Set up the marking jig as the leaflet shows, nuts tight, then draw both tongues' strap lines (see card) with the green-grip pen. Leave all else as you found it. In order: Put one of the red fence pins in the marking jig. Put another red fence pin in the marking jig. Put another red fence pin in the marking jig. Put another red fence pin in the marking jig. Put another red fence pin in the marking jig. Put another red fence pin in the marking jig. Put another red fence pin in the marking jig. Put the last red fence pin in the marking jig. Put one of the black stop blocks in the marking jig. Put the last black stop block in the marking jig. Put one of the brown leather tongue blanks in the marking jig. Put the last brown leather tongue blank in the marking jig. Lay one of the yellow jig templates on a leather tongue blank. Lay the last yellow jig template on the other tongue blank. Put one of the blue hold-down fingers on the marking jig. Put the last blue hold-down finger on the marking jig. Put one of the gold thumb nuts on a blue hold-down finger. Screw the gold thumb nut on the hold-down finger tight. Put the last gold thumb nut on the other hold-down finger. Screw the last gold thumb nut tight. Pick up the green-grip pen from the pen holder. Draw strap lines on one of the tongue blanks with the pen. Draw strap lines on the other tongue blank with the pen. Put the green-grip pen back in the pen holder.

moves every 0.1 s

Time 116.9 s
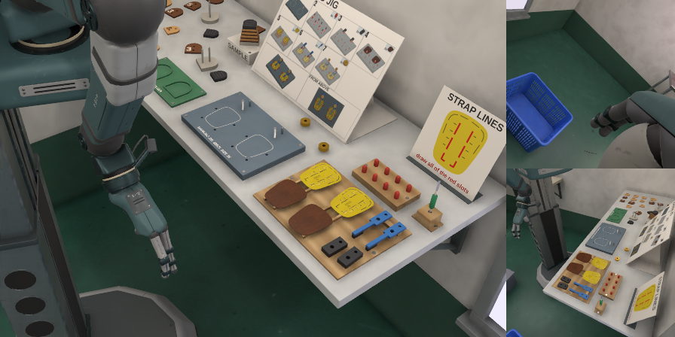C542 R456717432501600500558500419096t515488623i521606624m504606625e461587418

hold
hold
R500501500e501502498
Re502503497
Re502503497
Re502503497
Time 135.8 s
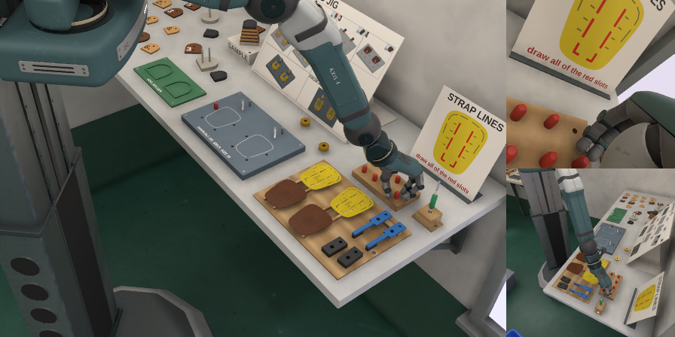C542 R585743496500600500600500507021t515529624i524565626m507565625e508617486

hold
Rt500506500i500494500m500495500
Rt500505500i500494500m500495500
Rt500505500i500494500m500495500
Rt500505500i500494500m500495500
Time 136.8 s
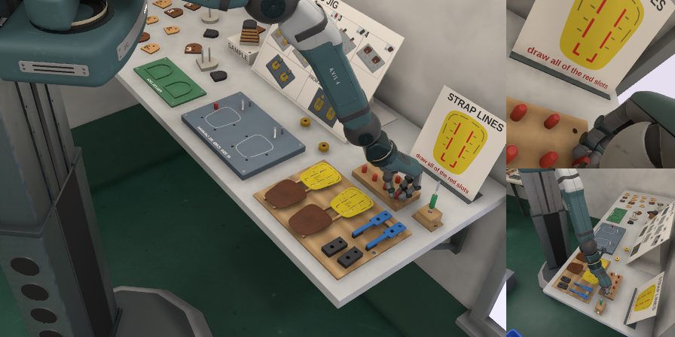C542 R585743496500600500600500507004t515537624i524555626m506556625e508617486

R500492500i499494498
R500484500m500496498
R497476501
R491473505500499500500
R477481515500497501500t501510497i498494498
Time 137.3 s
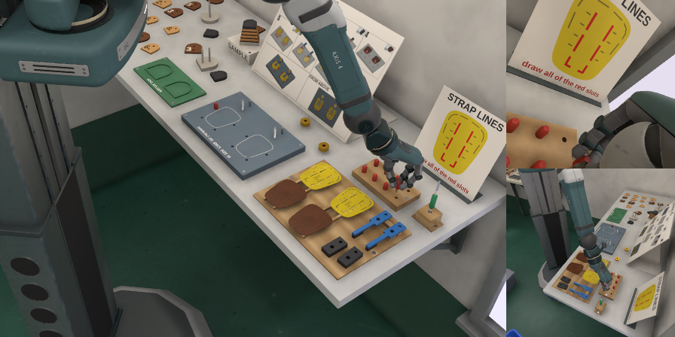C542 R584735496500600500600500507003t515538624i524555626m506556625e509606487

R462492526500494501500t501511497i498493498m500495498
R454498531500493500500t501512496i498493497
R452500531500493500500
R453500531500492501500
R453500531500492501500
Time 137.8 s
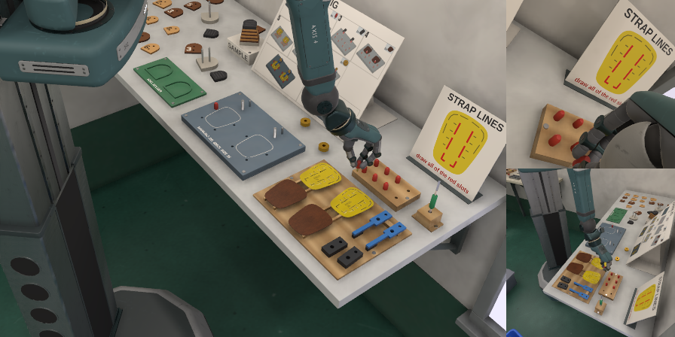C542 R561731511500600500598500520002t515538624i524555626m506556625e508594497

R452500531500492501500
R453500532500491501500
R453501532500490500500
R453501532500490500500
R452500532500489501500
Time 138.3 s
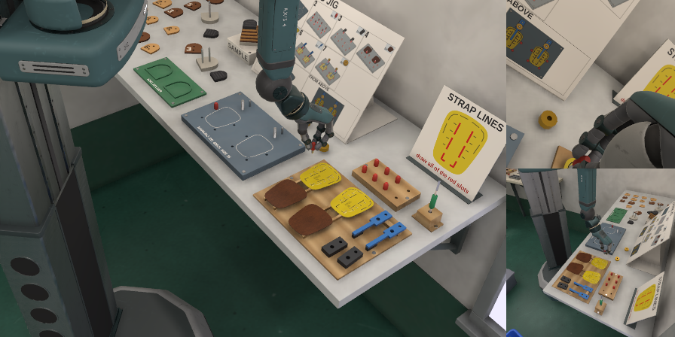C542 R535731527500600500593500536002t515538624i524555626m506556625e504591511

R452500533500488501500
R452500533500488500500
R452500532501487500500
R452500532500487500500
R451500532500486501500
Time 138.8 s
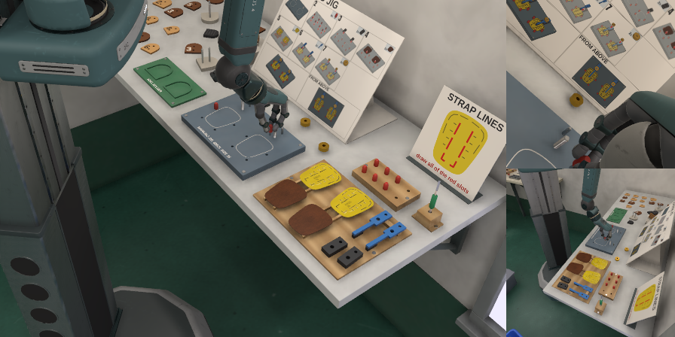C542 R513731541501600499584500555002t515538624i524555626m506556625e495591528

R451500532500486501500
R451500532501485500500
R451500532501485500500
R452500532500484501500
R452500532500484501500
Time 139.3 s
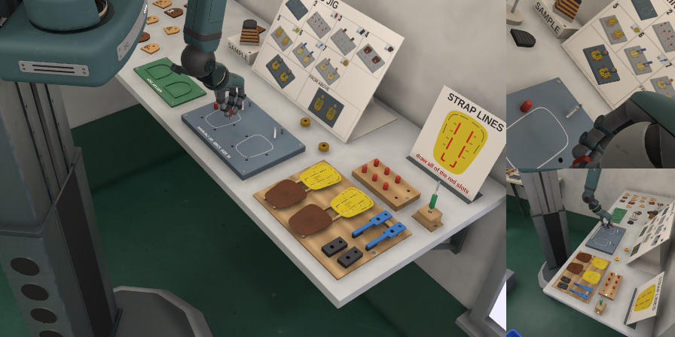C542 R485731559500600499563500577002t515538624i524555626m506556625e479591546

R454501530500485501500
R462506524501488501500
R473512517501492500500
R485516509500496500500
R495516504
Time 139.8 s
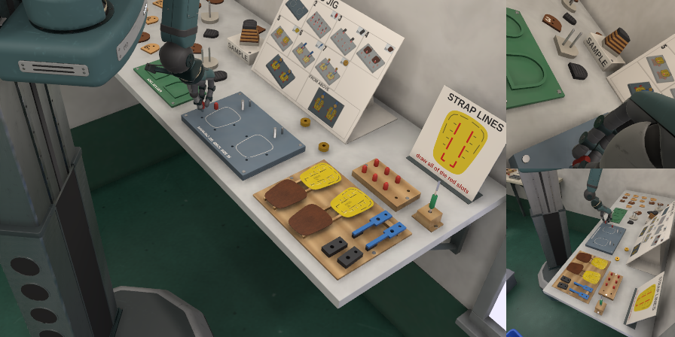C542 R469736569500600500547500588002t515538624i524555626m506556625e465596555

R499511501500500500500
R499505500
hold
hold
hold
R501502499
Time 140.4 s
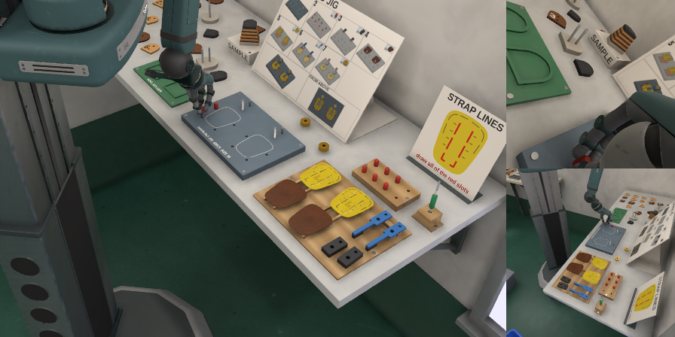C542 R468739570500600500547500588002t515538624i524555626m506556625e465599556

R501506499501501500500
R501509499
R500510499
R500507500
hold
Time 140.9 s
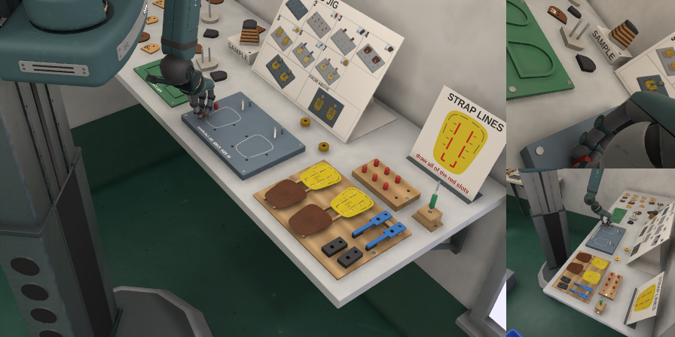C542 R469743570500600500548500588002t515538624i524555626m506556625e465603555

hold
Rt501511496m500494497
Rt501508497i499495498m500495497
Rt500503499i500498499m500498499
Rt500499500i500501500m500501500
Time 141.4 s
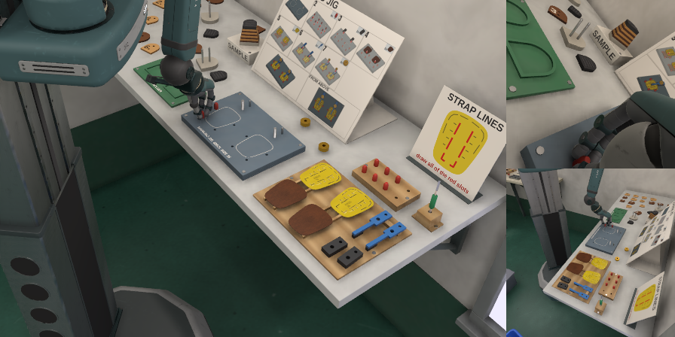C542 R469743570500600500548500588003t515537624i524555625m507556625e465603555

Rt500497500i500504500m500504500
Rt500495500i500505500m500506500
Rt500491500i500510500m500509500
Rt500494500i499507500m500506500
Ri499504500
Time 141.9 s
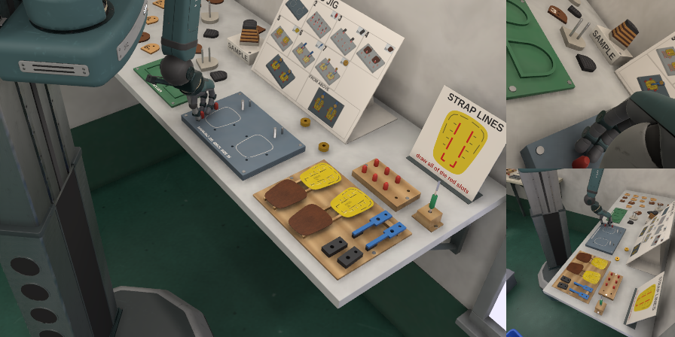C542 R469743570500600500548500588018t515531624i525563625m507564625e465603555

hold
hold
R500498500
R500490500
R502482498
R515480492500504500500
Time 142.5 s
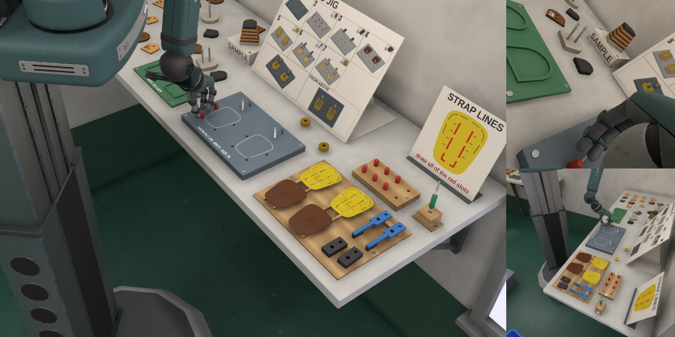C542 R469739569500600500548500588021t515529624i524565625m507565625e466599555

R529482485500509500500
R541489479500513500500
R549496475500515500500
R551500473499516500500
R552500473500515500500
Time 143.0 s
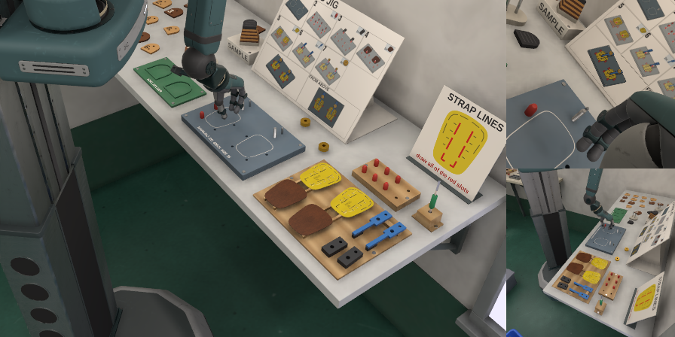C542 R487734560500600500565500576021t515529624i524565625m507565625e482594544

R552500473500515500500
R552500472500514500500
R552500472500513500500
R552499471500513499500
R552499471500512499500
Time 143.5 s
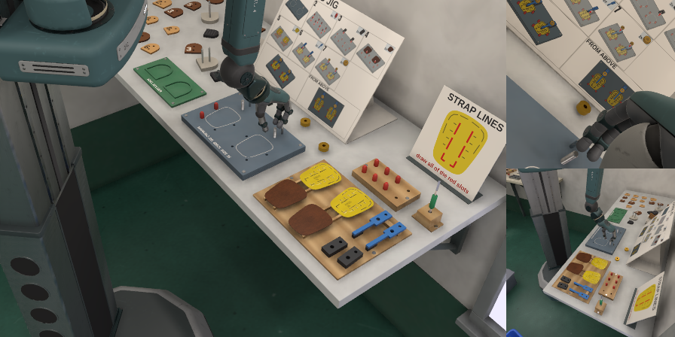C542 R517734545500600500584500554021t515529624i524565625m507565625e496593527

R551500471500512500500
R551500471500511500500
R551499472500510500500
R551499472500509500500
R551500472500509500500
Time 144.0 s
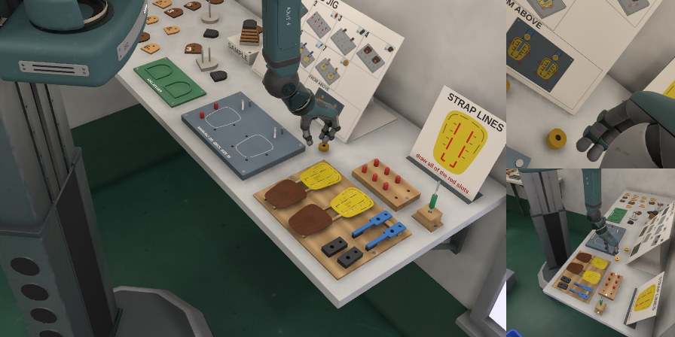C542 R541734533500600500593500538021t515529624i524565625m507565625e504594512

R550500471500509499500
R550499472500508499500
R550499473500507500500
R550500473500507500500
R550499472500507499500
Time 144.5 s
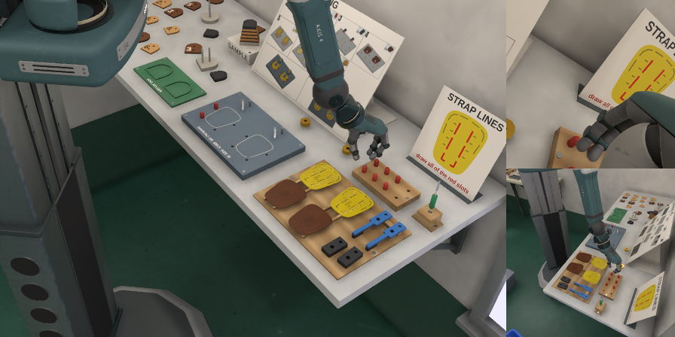C542 R568734519499600500597501523021t515529624i524565625m507565625e508601499

R547501473500506499500
R537510479500504499500
R524519486500503499500
R511521493
R503518498
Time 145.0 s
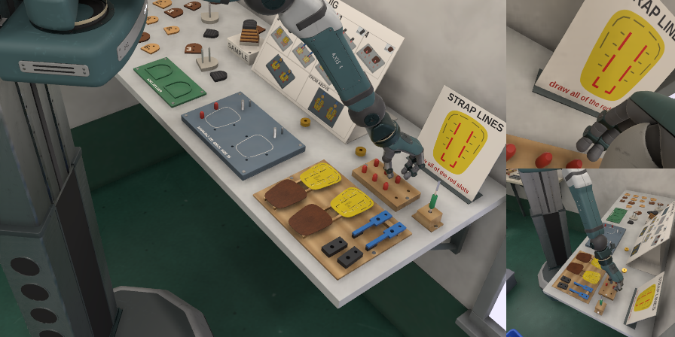C542 R588740509499600500599501514021t515529624i524565625m507565625e507618493

R500510499
hold
R500500500
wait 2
R500500501
Rt500505500i500495500m500495500
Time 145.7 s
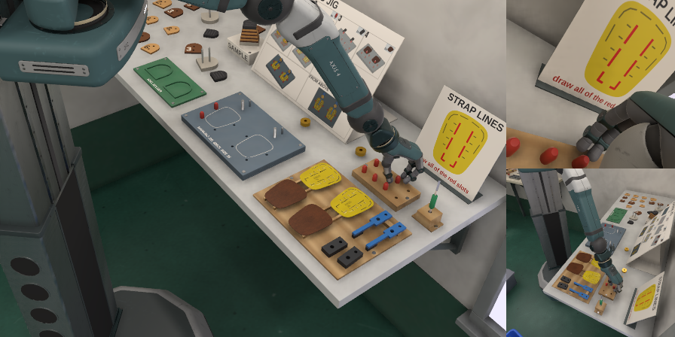C542 R588743509500600500599500515021t515529624i524565625m507565625e506621493

R500500501
Rt500505500i500495500m500495500
Rt500504500i500495500m500495500
Rt500504500i500495500m500495500
Rt500504500i500494500m500495500
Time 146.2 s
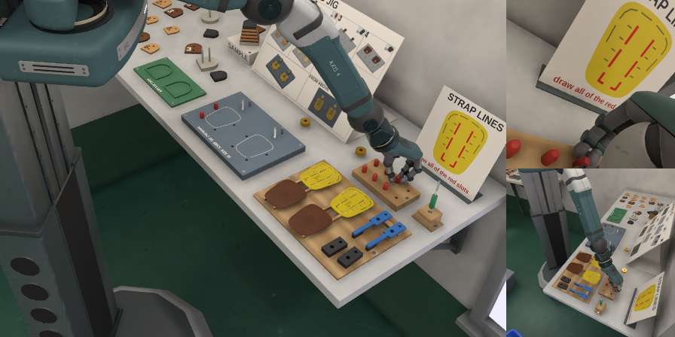C542 R588743509500600500599500515009t515535624i524558626m507558625e506621493

Rt500501500i500494500m500497500
Rt500502499i500499499m500499499
Rt501507498i499498499m500498499
Rt501512496i499497498m499496498
R500499500t501513496i499495498m499494498
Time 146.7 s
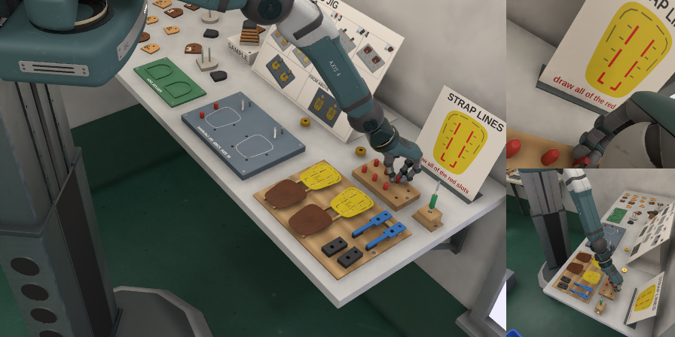C542 R588743509500600500599500515004t515537624i524555626m507557625e506621493

R500493500t501511496m499494497
R499484500i498494498m500494497
R497476501500499501500
R493473504t501510497i498493498
R478480513500497500500
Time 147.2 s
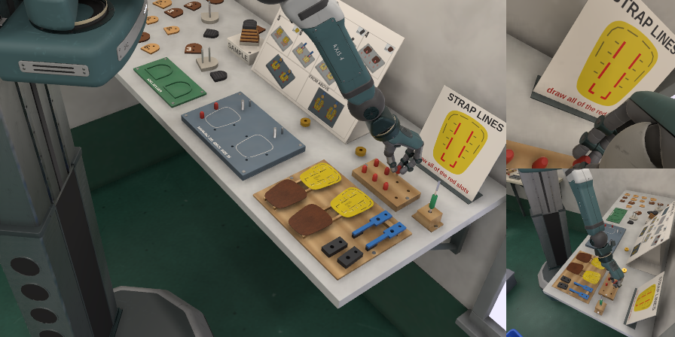C542 R587735509500600500599500515003t515538624i524555626m506555625e508609494

R461491521500495500500
R453497526500493501500
R451500527500493501500
R451501527500493501500
R452500527500492500500
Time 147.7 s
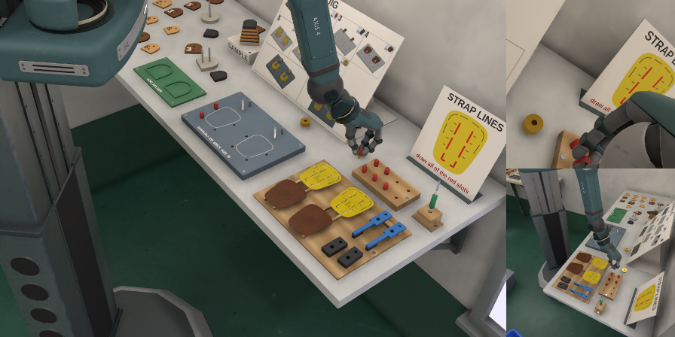C542 R566731521500600500597500525003t515537624i524555626m506555625e507596503

R452500527500492500500
R451500528500492501500
R451500528500491501500
R451500529500490501500
R451500529500490501500
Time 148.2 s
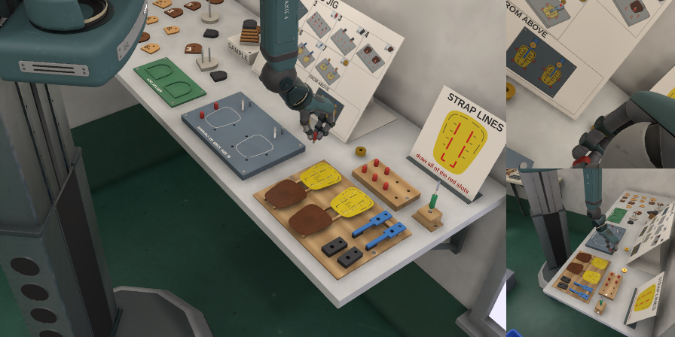C542 R540731534500600500592500540003t515537624i524555626m506555625e502591516

R451500528500489500500
R451500528500489500500
R451500528500488500500
R451500529500488500500
R450500529500487501500
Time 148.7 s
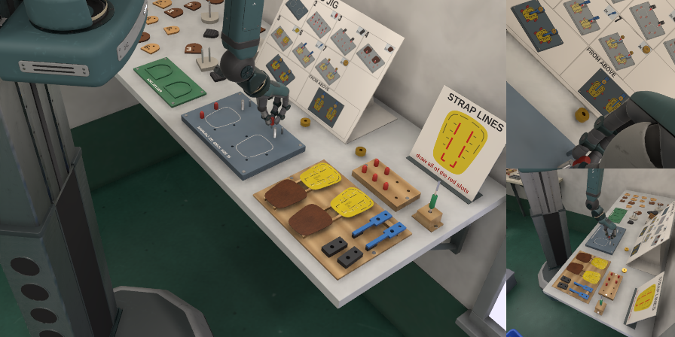C542 R514731548501600499581500559003t515537624i524555626m506555625e493590531

R451500528500487501500
R454501526501487500500
R463507520501490500500
R474513514500493501500
R487516508
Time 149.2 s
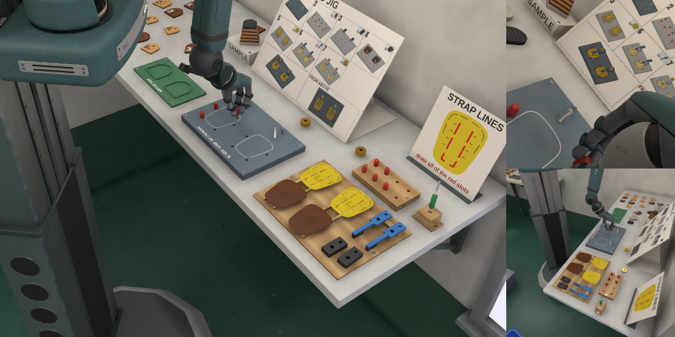C542 R492733560501600500567500574003t515537624i524555626m506555625e481593544

R495515504
R498510501
R499504501
R499501500
hold
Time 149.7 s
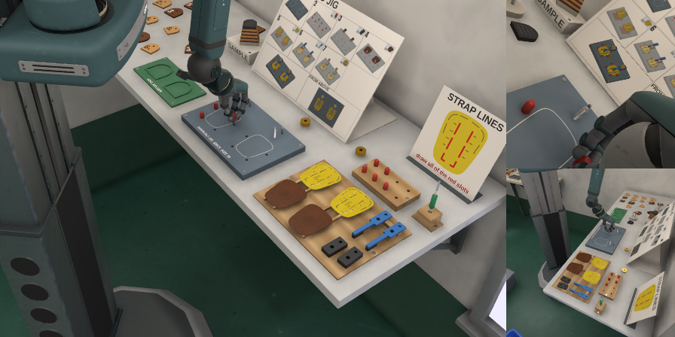C542 R490738562500600500565500576003t515537624i524555626m506555625e480598545

hold
hold
hold
R500500499
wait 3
R501503500500500499500
R502507501
R502510501
R501510501
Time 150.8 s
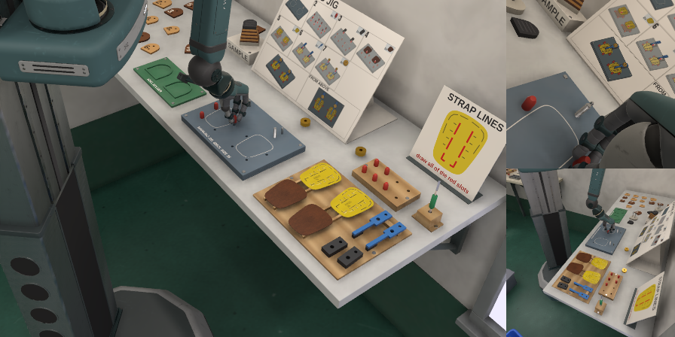C542 R490740562500600500565500576003t515537624i524555626m506555625e481601545

R500507500
hold
hold
hold
Rt500505498i499497498m500498499
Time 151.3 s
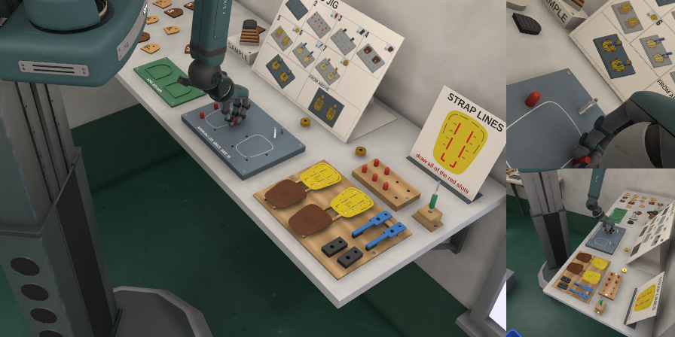C542 R490743562500600500565500576003t515537624i524555626m506555625e480602545

Rt500501500i500499500m500499500
Rt500498500i500502500m500502500
Rt500496500i500504500m500504500
Rt500492500i501512500m500509500
Rt500491500i500511500m500509500
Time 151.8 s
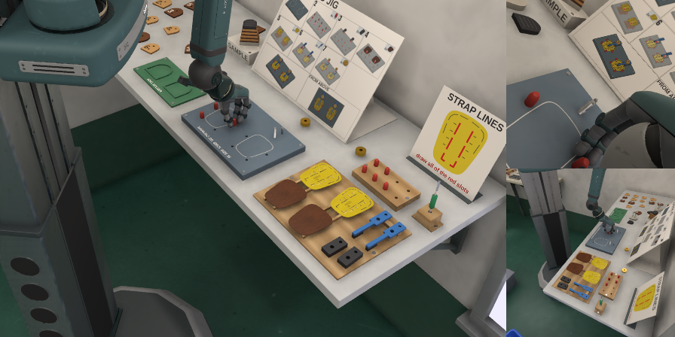C542 R490743562500600500565500576016t515531624i524562626m506562625e480602545

R499500500500500500500t500496500i500506500m500505500
hold
R500495500i500499500
R500486500i500499500
R507481495500502500500
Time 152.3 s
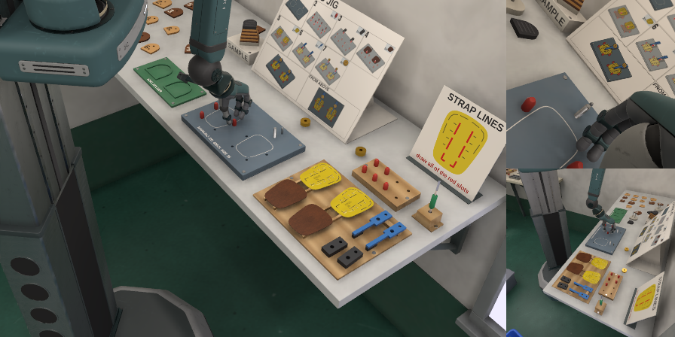C542 R490740562500600500565500576022t515528624i524565626m506565625e480600545

R519480486500506500500
R532485479500510500500
R542493473500513500500
R546498469500514500500
R548499468500514500500
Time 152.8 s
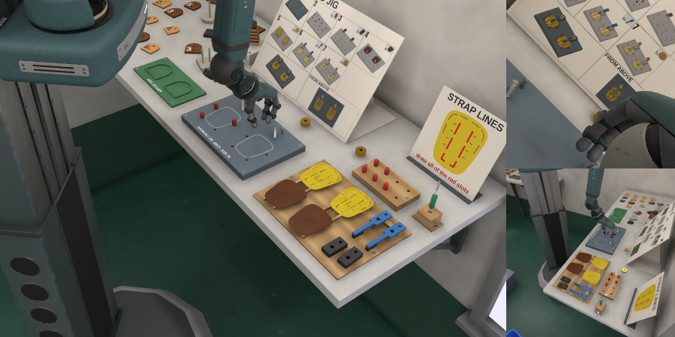C542 R510734550500600500580500560021t515528624i524565626m506565625e491593534

R548500468500513499500
R548500467500513499500
R547500467500512500500
R547499467499512500500
R547499467500511500500
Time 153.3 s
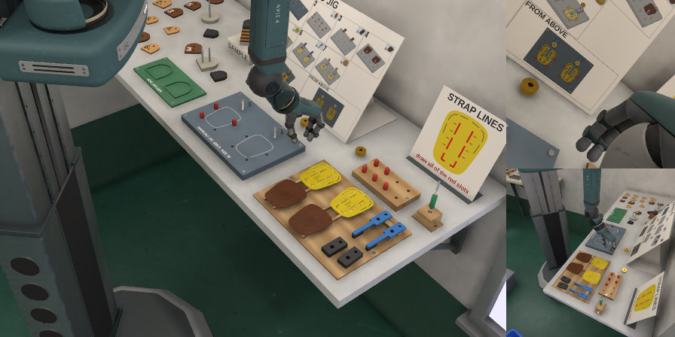C542 R535734534500600500592500540021t515528624i524565626m506565625e502593517

R547499467500511499500
R547500466500510499500
R547500467499509500500
R547499467499509500500
R547499467500509500500
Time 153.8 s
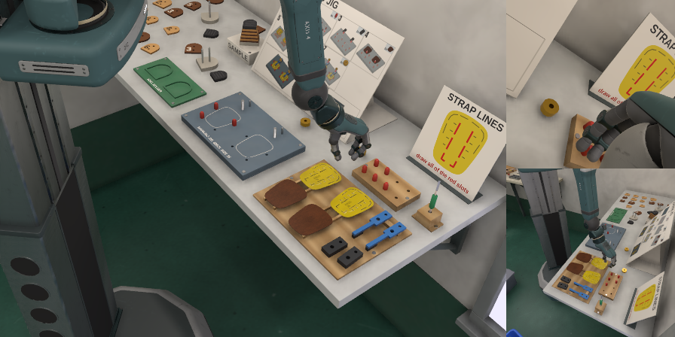C542 R557734519500600500597500525021t515528624i524565626m506565625e507596502

R546499467500508499500
R546500468500507499500
R540505473500506499500
R528515480500504500500
R515521488500502500500
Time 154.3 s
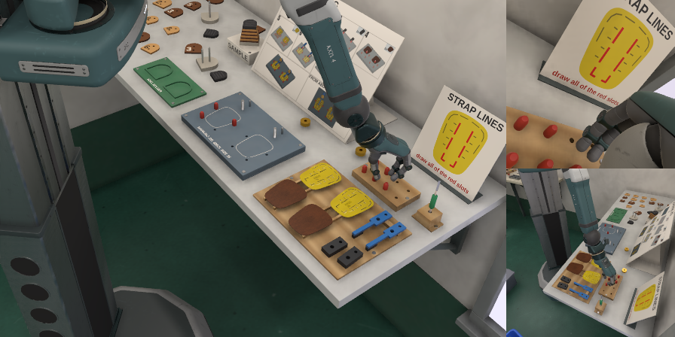C542 R579737505500600500599500513021t515528624i524565626m506565625e509607492

R505520495
R500514499500500499500
hold
hold
hold
R500500498
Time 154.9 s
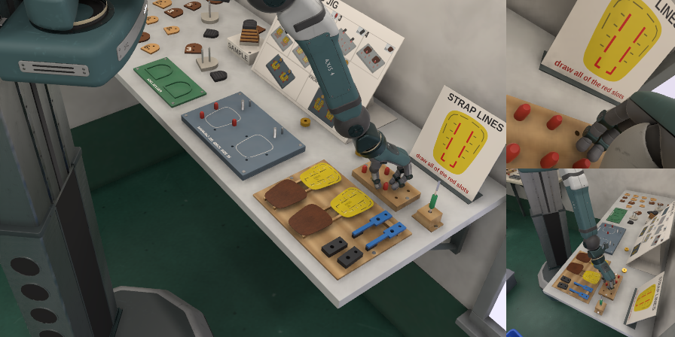C542 R580743504500600500599500512021t515528624i524565626m506565625e508614491

R499499498t500505500i500494500m500495500
hold
Ri500494500m500495500
Rt500504500i500494500m500495500
Rt500504500i500494500m500495500
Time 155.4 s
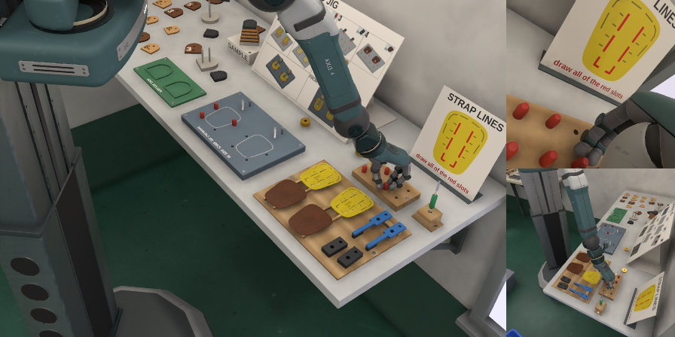C542 R580743503500600500599500512010t515534624i524558626m506559625e508614491

Rt500504500i500493499m500495500
Rt501500500i500497499m500495500
Rt500502499i499497499m500499499
Rt501507498i499497499m500498499
Rt501512496i498495498m500497498
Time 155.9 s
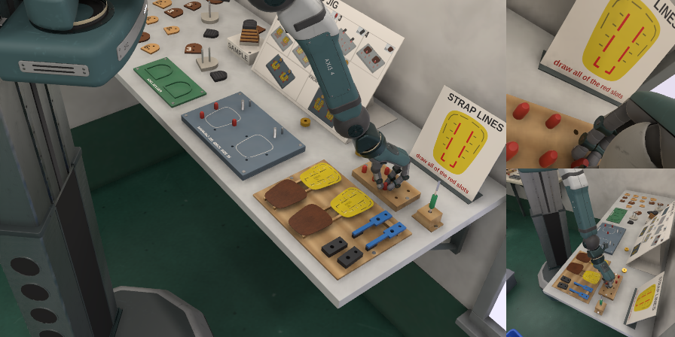C542 R580743503500600500599500512005t515535624i524554626m507555625e508614491

R500499499
R500492499i498494498m499495498
R499484500
R497476501
R491472504500499500500t501510497
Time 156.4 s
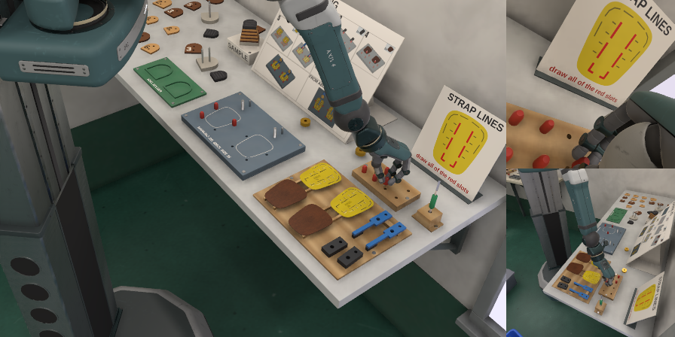C542 R579737503500600500599500512003t515537624i524554626m506555625e509607491

R475480513500497500500t501511497i499493498
R459492523500495500500
R451499527500493500500i498493497m500495497
R450500528500493501500
R450500527500493501500
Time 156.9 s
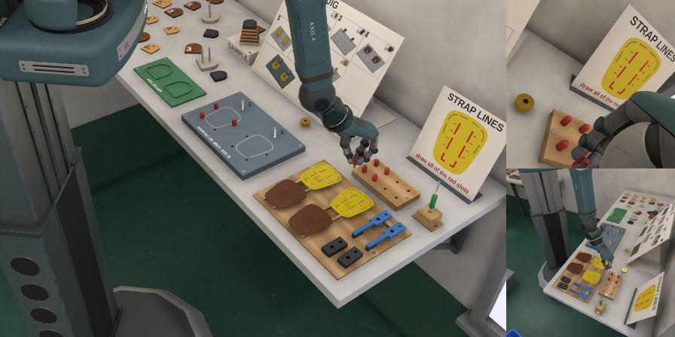C542 R559731514501600500598499522002t515537624i524553626m506555625e508594499

R449501527500492501500
R450500528500491500500
R450501528500490500500
R450500529500490500500
R449500529500489501500
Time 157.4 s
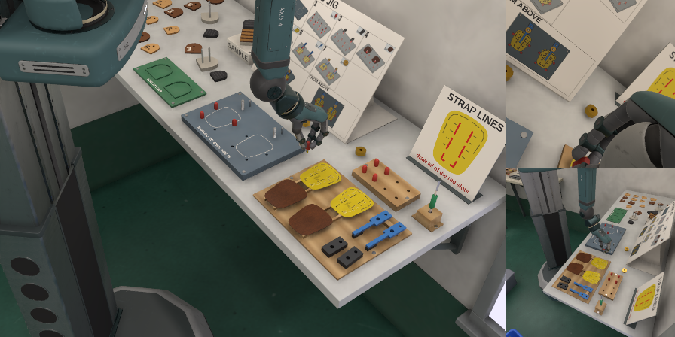C542 R532731527501600500593499538002t515537624i524554625m506555625e504591512

R449500529500489501500
R449501528500488501500
R449501528500487500500
R449500528500486500500
R449500529500486500500
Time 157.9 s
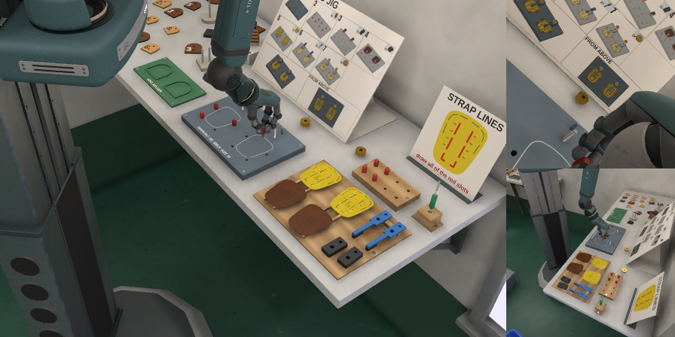C542 R506731541501600500581499558002t515537624i524554625m506555625e495591529

R449500529500485501500
R449500528500485501500
R451501526501485500500
R460507521501488500500
R472513515500491501500
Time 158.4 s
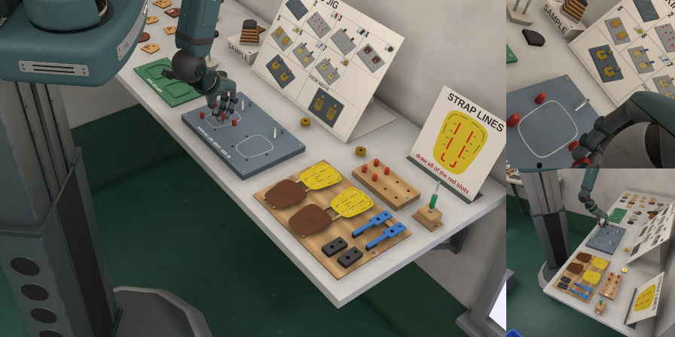C542 R483732553501600500565499576002t515537624i524554625m506555625e479594546

R486516509
R495515504
R498510501
R499505500
hold
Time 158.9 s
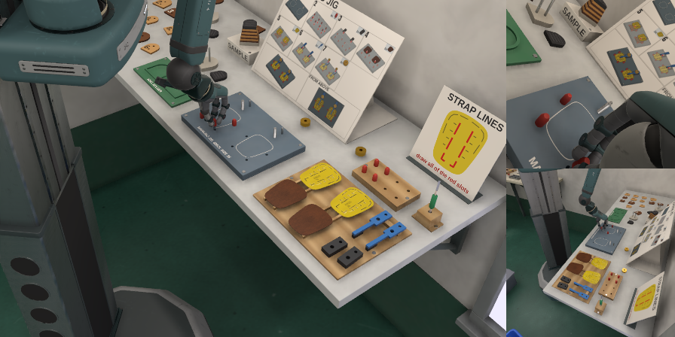C542 R477739556500600500560500580002t515537624i524554625m506555625e476600548

hold
R500500500
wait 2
R500503501
R501506502
R501508502
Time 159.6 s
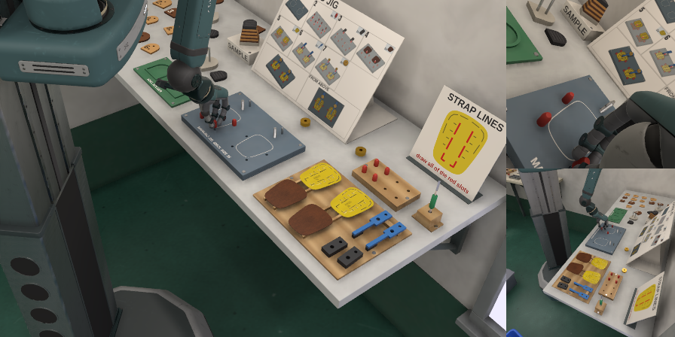C542 R478740557500600500560500580002t515537624i524554625m506555625e476602549

R500509501
R500507500
hold
hold
Rt501508497i499496498m500496498
Rt500503499i500499499m500499499
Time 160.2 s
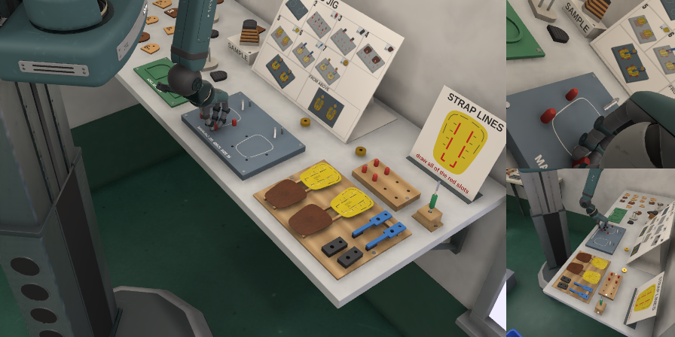C542 R478743557500600500560500580003t515537624i524554625m506555625e476604548

Rt500499500i500501500m500501500
Rt500497500i500503500m500503500
R500500500t500495500i500505500m500505500
Rt500491500i501511500m500509500
Rt501494500i500509500
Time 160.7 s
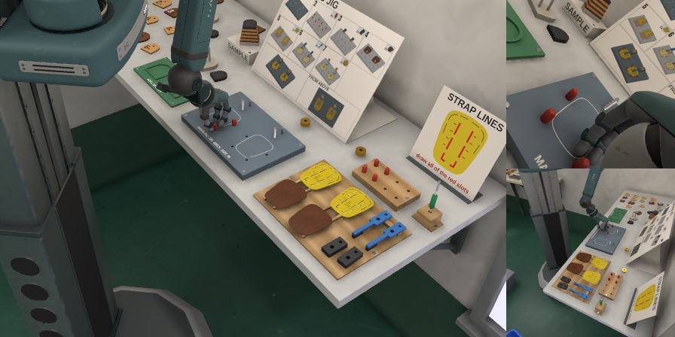C542 R478743557500600500560500580018t514530624i525562625m506562625e476604548

Rt501497500
R499499500i499501500
R500491500t500501500
R502483499
R513480494500504500500
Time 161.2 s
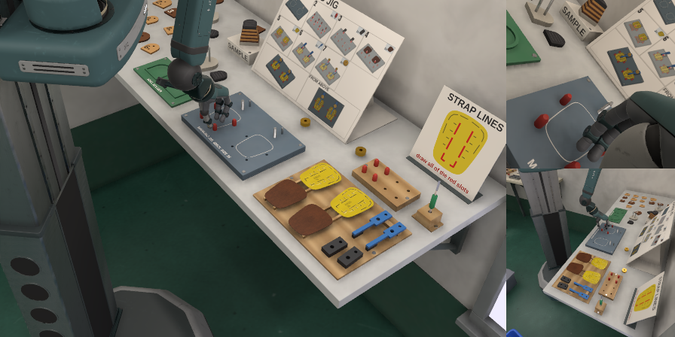C542 R479738557500600500561500579021t515529624i524565625m506565625e476601548

R526482490500508500500
R539489485500511500500
R546496481500513500500
R549499480500514500500
R551499479500513500500
